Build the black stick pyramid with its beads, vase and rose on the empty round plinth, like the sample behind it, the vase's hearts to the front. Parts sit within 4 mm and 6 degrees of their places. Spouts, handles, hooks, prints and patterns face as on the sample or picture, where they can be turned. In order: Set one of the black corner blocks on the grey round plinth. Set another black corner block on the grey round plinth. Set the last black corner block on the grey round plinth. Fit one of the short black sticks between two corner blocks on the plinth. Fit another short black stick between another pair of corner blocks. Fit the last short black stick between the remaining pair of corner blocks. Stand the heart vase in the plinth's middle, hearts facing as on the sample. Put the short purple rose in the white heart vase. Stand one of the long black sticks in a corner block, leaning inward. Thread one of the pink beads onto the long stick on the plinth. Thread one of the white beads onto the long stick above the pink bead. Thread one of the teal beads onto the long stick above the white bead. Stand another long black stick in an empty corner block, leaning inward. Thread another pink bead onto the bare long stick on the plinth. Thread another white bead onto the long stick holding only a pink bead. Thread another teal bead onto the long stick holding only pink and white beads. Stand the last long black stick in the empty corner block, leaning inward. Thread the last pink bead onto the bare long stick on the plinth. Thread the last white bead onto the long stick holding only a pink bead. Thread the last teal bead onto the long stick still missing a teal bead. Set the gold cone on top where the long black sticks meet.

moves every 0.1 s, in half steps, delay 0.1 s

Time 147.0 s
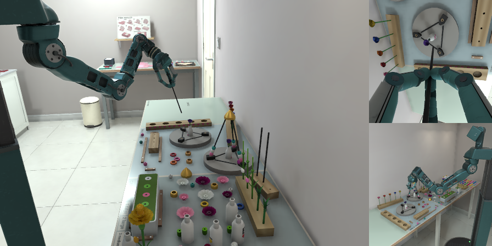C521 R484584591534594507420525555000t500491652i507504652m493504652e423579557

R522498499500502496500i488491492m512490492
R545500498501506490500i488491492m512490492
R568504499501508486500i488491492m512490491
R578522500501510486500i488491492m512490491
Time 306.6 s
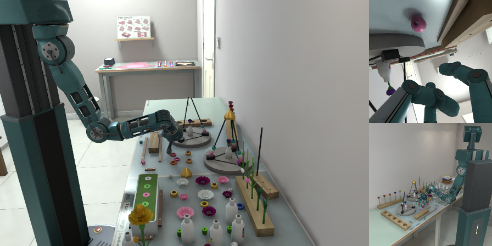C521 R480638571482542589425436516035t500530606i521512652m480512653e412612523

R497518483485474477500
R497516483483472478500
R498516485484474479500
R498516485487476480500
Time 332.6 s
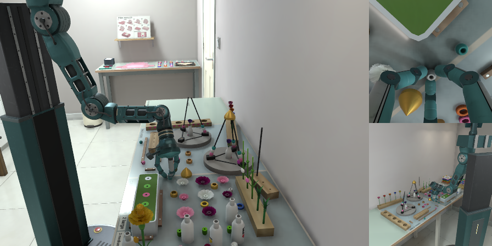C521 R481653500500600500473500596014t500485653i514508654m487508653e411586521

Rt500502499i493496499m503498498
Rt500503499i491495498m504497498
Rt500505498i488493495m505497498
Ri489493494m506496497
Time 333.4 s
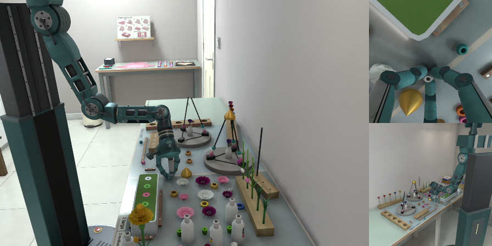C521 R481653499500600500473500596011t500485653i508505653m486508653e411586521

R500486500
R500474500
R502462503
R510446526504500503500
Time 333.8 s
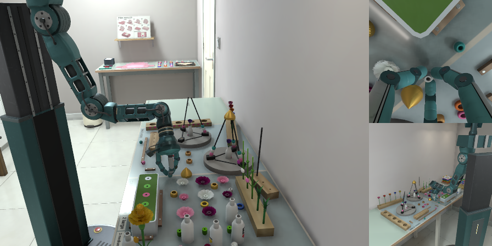C521 R481649500500600500473500596011t500485653i508505653m486508653e411586522

R521438554506498506500
R531440576507496508500
R535446586509496509500
R535448591509496509500
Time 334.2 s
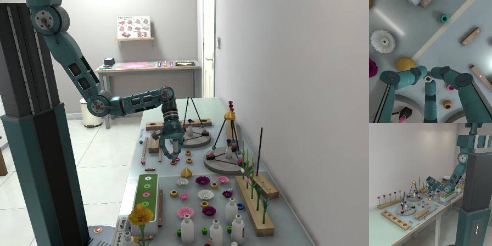C521 R486636512496600504471495596011t500485653i508505653m486508653e416584524

R530448591509494509500
R530446591510494506500
R530444591512496505500
R529444589511494503500
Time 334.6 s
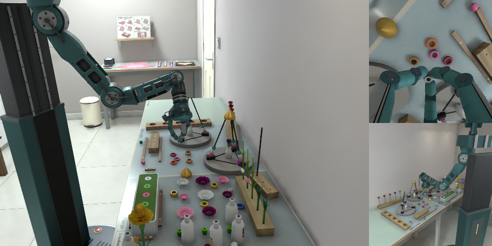C521 R493625533491599511468487594011t500485653i508505653m485509653e427578531

R528442590509494504500
R526444591509494504500
R525444589511494503500
R524442588513494502500
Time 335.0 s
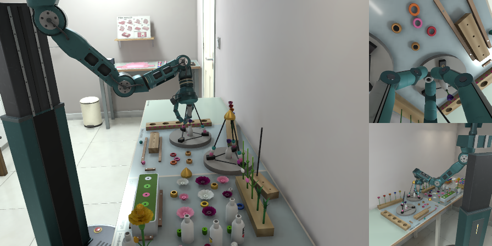C521 R499612553488598517464480591011t500486652i508505653m485509653e437570539

R522440588510494501500
R522440588510494501500
R519438588511496499500
R517440587511498499500
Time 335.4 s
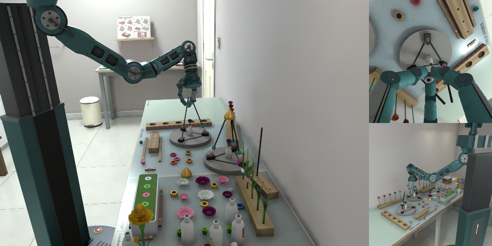C521 R504599572486596524460472588011t500486652i508505653m485509653e445558549

R512446583510498501500
R506466563509498500500
R499488544506500499500
R497498520
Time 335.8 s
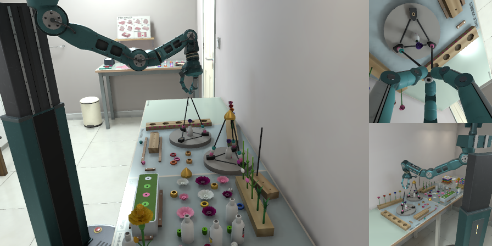C521 R506590588486594530459467585010t500486652i508505653m485509653e450547557

R498498505
hold
hold
R498510501501500502500
R496520505
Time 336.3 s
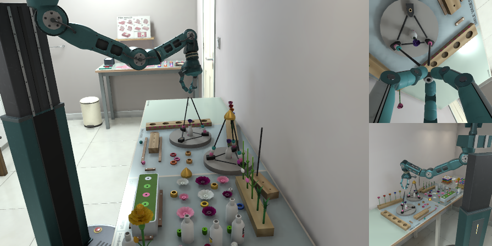C521 R505590590486594531459466585010t500486652i508505653m485509653e450546558

R496526505
R496528505
R496522505
R496516505
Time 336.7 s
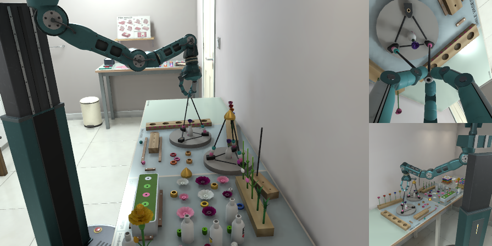C521 R504596591485594531460466585010t500486652i508505653m485509653e449548558

R497512504
R498514505
R494526510500502496500
R492540514500504488500
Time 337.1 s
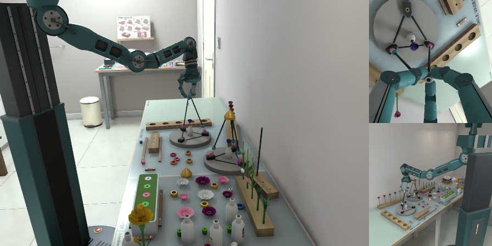C521 R504599593485594531460466585010t500486652i508505653m485509653e448549559

R490542515498506480500
R489536513497508474500
R488534511498510471500
R490536510498510471500
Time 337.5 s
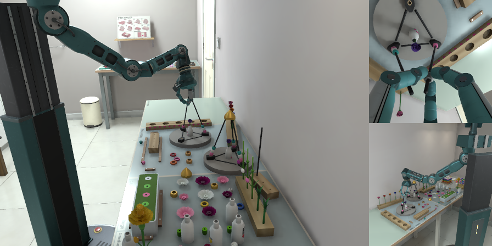C521 R502607596502595530459473587010t500486652i508505653m485509653e440558559

R491538512496508472500
R492540514496508472500
R490540515498508471500
R490544515497508474500
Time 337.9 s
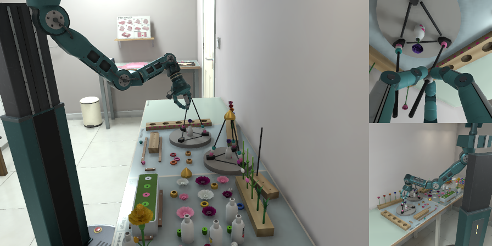C521 R501615598524593527461484591010t500486652i507504653m484509653e430568559

R487564521498506480500
R484586529499504489500
R485594531
R488584527
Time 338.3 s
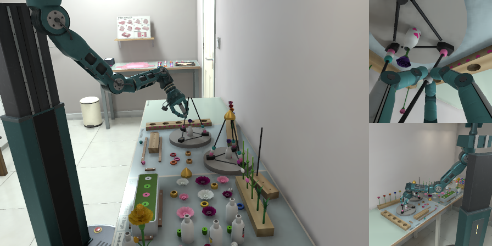C521 R498630603536590524463490592011t500486652i507504653m484509654e422572560

R492558518
R494532510
R497512504
hold
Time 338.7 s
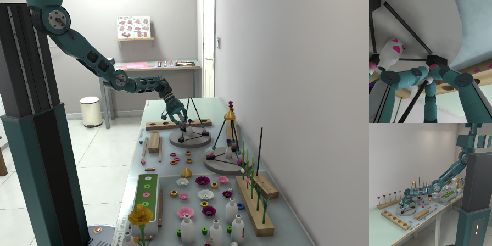C521 R496641606536590524463490592011t500486652i507504653m484509654e424569564

hold
hold
hold
R503500501
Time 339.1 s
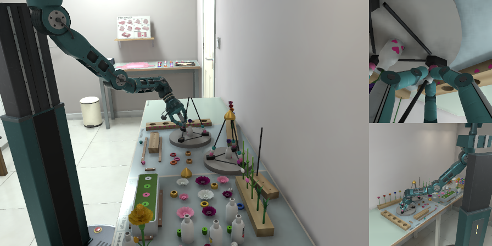C521 R497641606536590524463490592011t500486652i508504653m484509654e424569564

hold
hold
hold
Rt500500501i501500500m502499499
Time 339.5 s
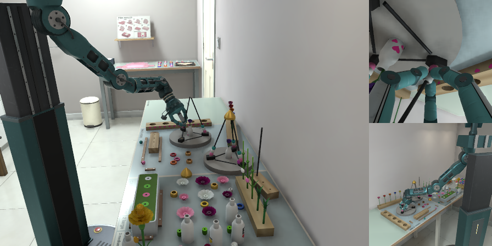C521 R497641607536590524463490592011t500486652i508504653m484509654e424568564

Rt500501500i499500500m501500500
Rt500499500i501500500m499500500
Rt500499499i501501500m499501500
Rt500498500i502501500m498501500
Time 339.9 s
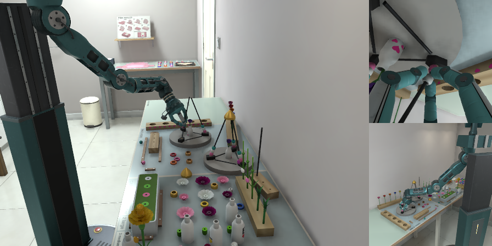C521 R497641607536590524463490592013t500485653i508505653m483510654e424568564

Rt500497500i503502500m497502500
Rt500494500i509505500m496502499
Rt500496500m499501499
R500500500m501499499
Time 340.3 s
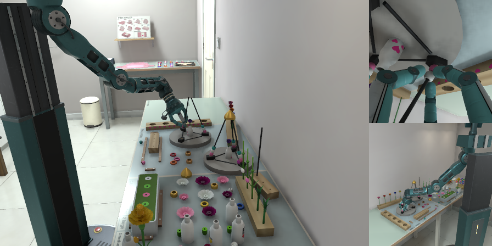C521 R497641607536590524463490592022t500480653i513508653m480512653e424568564

Ri503502500
hold
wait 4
R497500499
hold
